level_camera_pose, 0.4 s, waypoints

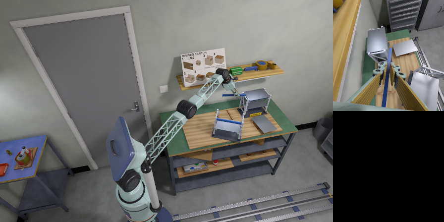R 574 1295 1572, 53 83 17, -5 23 -97, 11. Base. Camera 1678, -5 68 73, 100 8 0
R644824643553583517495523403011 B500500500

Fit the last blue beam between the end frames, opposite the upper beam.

R643823643554583517495524403000 B557462500
